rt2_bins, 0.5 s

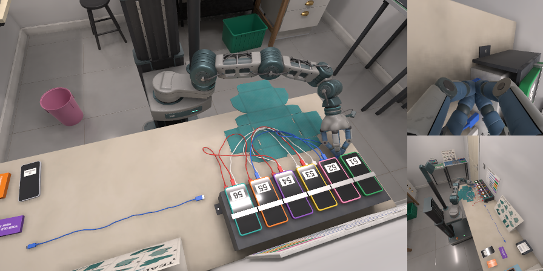R 566 613 863, 78 1 -62, 46 -69 56, 0, tips 0 -9 158, 9 0 159, 0 9 158, -10 0 159. Base. Camera 779 -64 1668, -47 17 -86, 29 96 2

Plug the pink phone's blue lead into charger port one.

0 123 129 128 128 128 128 255 128 119 134 142 128 138 128 141 137 114 128 137 128 128 128
